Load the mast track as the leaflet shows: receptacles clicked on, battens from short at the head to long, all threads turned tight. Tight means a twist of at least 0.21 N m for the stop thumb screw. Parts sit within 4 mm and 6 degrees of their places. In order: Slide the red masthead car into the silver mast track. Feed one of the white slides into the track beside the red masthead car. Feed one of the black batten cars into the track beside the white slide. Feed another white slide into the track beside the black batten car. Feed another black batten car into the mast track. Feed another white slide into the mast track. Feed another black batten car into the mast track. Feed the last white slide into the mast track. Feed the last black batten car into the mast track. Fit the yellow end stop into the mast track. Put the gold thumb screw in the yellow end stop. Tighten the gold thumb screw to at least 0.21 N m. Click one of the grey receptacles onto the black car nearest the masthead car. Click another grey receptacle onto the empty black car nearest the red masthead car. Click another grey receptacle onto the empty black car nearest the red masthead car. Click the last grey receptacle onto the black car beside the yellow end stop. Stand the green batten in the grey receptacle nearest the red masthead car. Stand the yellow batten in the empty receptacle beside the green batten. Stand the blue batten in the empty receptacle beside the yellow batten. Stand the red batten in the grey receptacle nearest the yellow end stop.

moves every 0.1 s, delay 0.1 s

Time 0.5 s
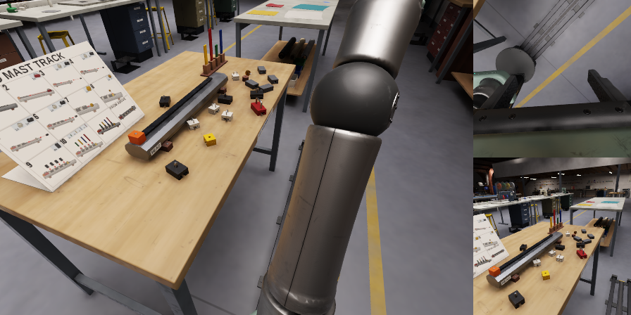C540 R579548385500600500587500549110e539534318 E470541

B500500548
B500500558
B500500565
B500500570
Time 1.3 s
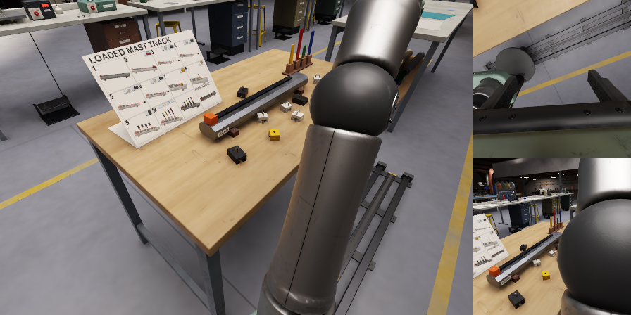C540 R579548385500600500587500549110e540534318 E470541

B500500566
B500500560
B500500551
B500500541
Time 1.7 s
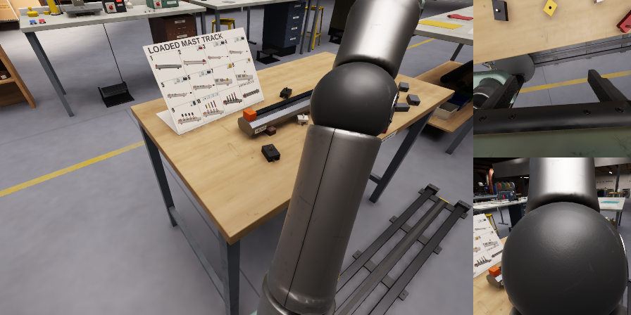C540 R579548385500600500587500549110e539534318 E470541

B500500530
B500500518
B500499506
B500495500
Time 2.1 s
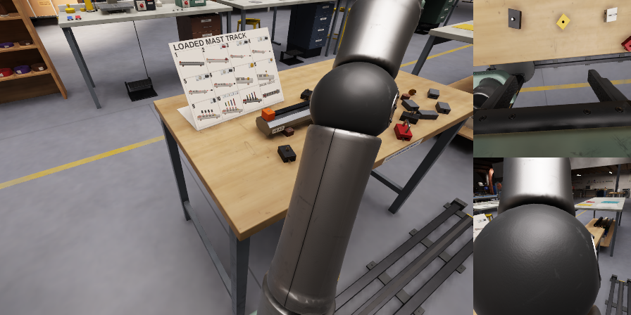C540 R579548385500600500587500549110e538534318 E470541

B500489499
B500481500
B500473500
B501466500
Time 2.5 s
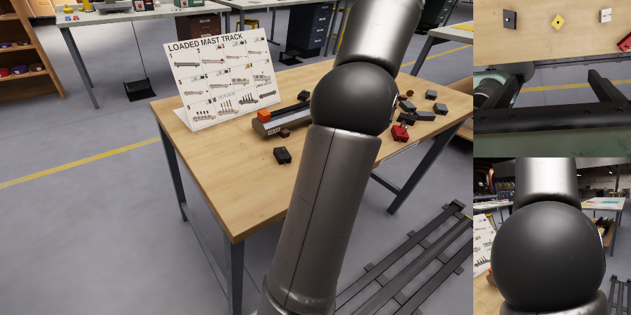C540 R579548385500600500587500549110e537534318 E470541

B501460499
B500455499
B500449499
B501444500
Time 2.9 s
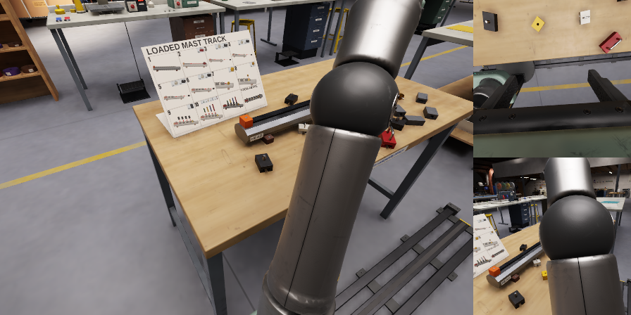C540 R579548385500600500587500549110e536534317 E470541

B501440500
B500436499
B501434499
B501431499
